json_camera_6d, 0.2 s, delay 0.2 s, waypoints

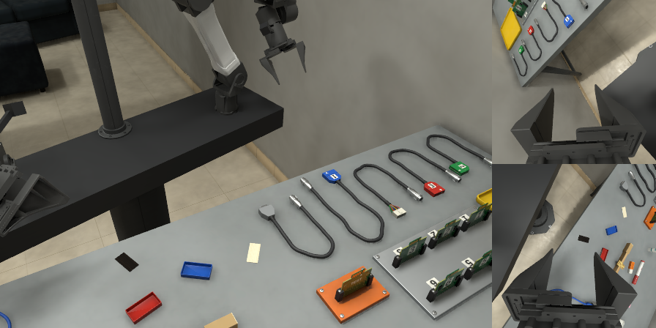R -336 54 675, 45 55 70, 81 6 -58, 75. L 122 -243 1070, 41 91 12, -90 37 25, 75. Camera 620, 0 -79 -61
{"right": {"position": [-0.336, 0.054, 0.675], "rotation": [0.360, -0.834, 0.418, 0.815, 0.063, -0.577], "gripper": 0.075}, "left": {"position": [0.122, -0.243, 1.070], "rotation": [-0.183, 0.211, -0.960, -0.895, 0.368, 0.251], "gripper": 0.075}}

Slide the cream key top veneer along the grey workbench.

{"right": {"position": [-0.336, 0.054, 0.675], "rotation": [0.360, -0.834, 0.418, 0.815, 0.063, -0.577], "gripper": 0.075}, "left": {"position": [0.103, -0.179, 0.990], "rotation": [-0.745, 0.324, -0.583, -0.591, 0.082, 0.802], "gripper": 0.075}}
